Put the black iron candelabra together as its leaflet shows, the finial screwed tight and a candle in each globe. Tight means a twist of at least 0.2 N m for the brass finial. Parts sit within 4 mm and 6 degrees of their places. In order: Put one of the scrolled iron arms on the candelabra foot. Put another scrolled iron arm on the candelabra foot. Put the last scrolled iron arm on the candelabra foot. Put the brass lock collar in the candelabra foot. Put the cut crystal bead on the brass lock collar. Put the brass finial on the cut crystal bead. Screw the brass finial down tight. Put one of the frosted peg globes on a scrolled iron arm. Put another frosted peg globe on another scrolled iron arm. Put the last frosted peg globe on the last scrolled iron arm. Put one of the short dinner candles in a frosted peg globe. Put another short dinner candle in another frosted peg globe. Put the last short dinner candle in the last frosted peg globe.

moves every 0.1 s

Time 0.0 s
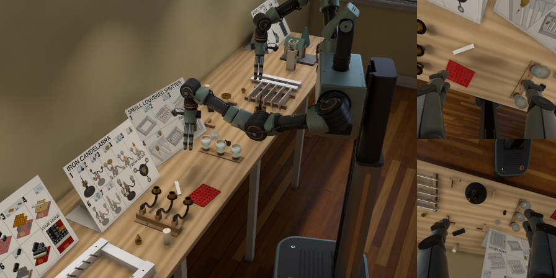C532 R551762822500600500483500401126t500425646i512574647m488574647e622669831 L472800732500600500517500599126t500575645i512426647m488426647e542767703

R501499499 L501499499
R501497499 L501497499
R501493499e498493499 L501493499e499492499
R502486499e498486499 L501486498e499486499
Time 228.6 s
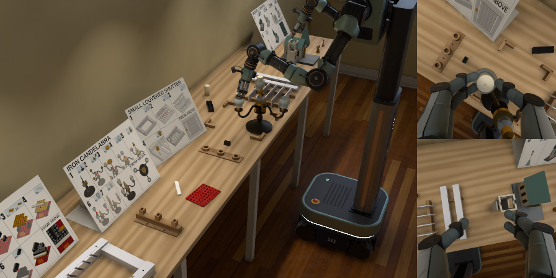C532 R620782995472593525556494583062t500460646i512539647m488539647e704762958 L528794823470595499495499600030t500525646i512477646m488477646e613756784

Lm500493500
Lm500494500
Li500499500
L501497500m500498500
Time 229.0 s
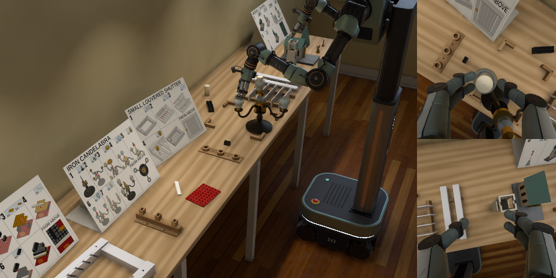C532 R620782995472593525556494583062t500460646i512539647m488539647e704762958 L528794823470595499495499600038t500528646i512473646m488471646e613756784

L501488500m500501500
L503476501m500502500
L511468505500505502500
L520466510500509504500m500502500
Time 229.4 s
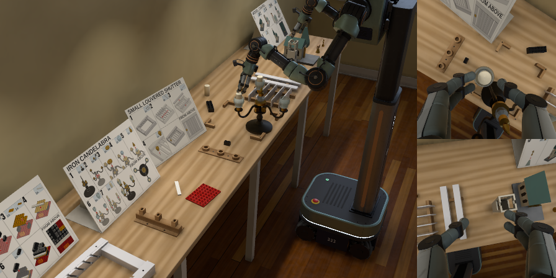C532 R620782995472593525556494583062t500460646i512539647m488539647e704762958 L529786824469595500497499600038t500528646i512474646m488472646e611754782

L524474511500511505500
L522483510500510504500
L516490508500508503500
L510494505500505502500
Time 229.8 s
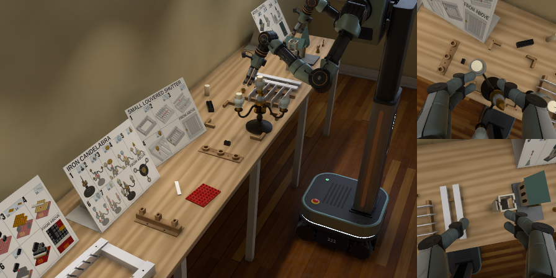C532 R620782995472593525556494583062t500460646i512539647m488539647e705762958 L538778828463593505512500599037t500528646i512474646m488474646e614753777

hold
hold
hold
hold
B500500499
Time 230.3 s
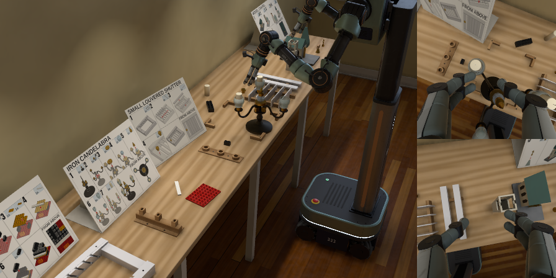C532 R620782995472593525556494583062t500460646i512539647m488539647e704762958 L538778829463593505513500599037t500528646i512474646m488474646e615753776

B503502492
B508506479
B514511464
B520515450
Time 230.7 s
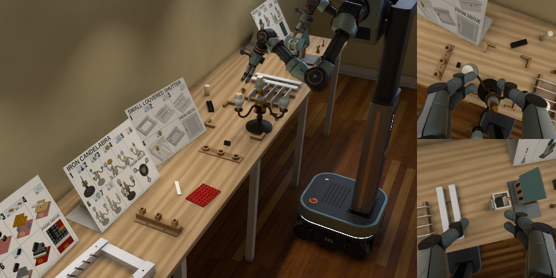C532 R625782998473593526560495580062t500460646i512539647m488539647e706763956 L534778836463593507518500598037t500528646i512473646m488474646e607753780

B525519437
B529521429
B530522424
B531521423
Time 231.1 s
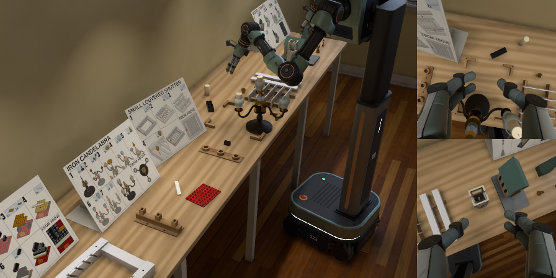C532 R638782999479593531574494567062t500460646i512539647m488539647e711763951 L518778865465593514537500593037t500528646i512473646m488474646e580753796

B529520426
B527519432
B524518439
B519514452
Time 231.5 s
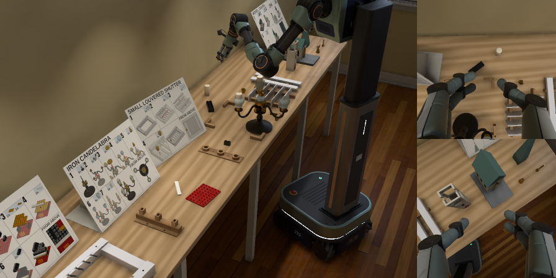C532 R654783999486593534586494551062t500460646i512539647m488539647e715762944 L509778898469593520554500584037t500528646i512474646m488474646e556753818

B513510465
B506505483
hold
hold
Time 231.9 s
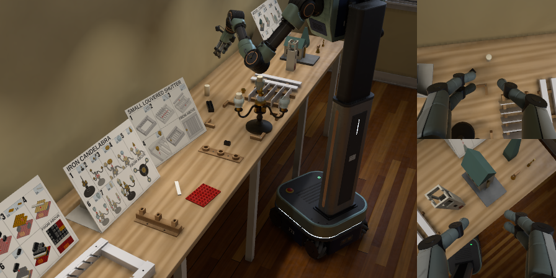C532 R660783999488593535589494545062t500460646i512539647m488539647e716762941 L507778910470593522559500580037t500528646i512474646m488474646e549753826

hold
hold
hold
L493516506t500504500i500497500m500496500
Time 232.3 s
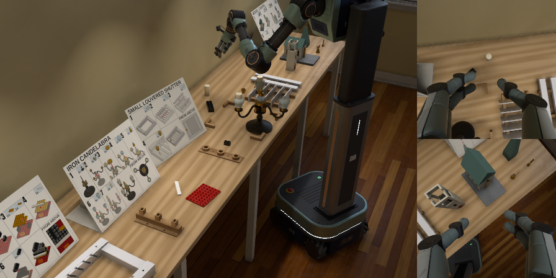C532 R660782999488593535589494545062t500460646i512539647m488539647e716762941 L508778909470593522559500580037t500528646i512474646m488474646e549753826

R501499499 L487531511499500499500
L484543516t500503500i500497500
L482548518499500499500
L480551519
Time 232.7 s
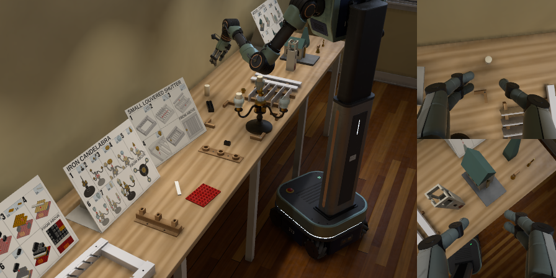C532 R660782999488593535589494545062t500460646i512539647m488539647e716762941 L501794915472594521559500580044t500531646i512471646m488470646e556759836

L479550519500501500500
L479550519500501499500
L480549518499500499500
L483541516
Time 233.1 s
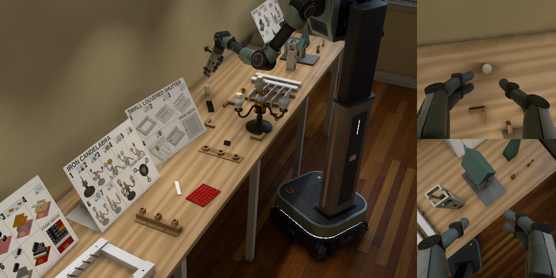C532 R660782999488593535589494545062t500460646i512539647m488539647e716762941 L493815923474594520560500580044t500531646i512470646m488470646e558761849

L487533513500500500500
L492521508
L496513504
L498504500500500501500
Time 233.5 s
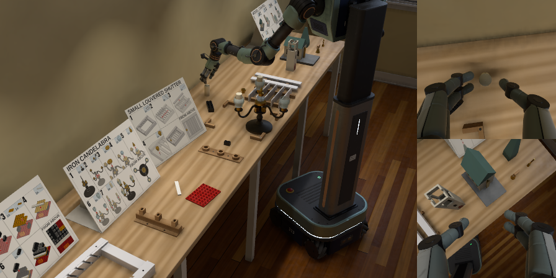C532 R660783999488593535589494545062t500460646i512539647m488539647e716762941 L489826927475595520560500580044t500531646i512470646m488470646e558759858

L499500499
L500499499
hold
L501501499
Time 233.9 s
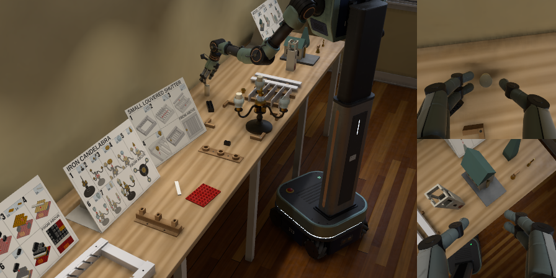C532 R660782999488593535589494545062t500460646i512539647m488539647e716762941 L489826927474595519560500580044t500531646i512470646m488470646e558759858

L501508499
L502516499
L502519499
L502518499
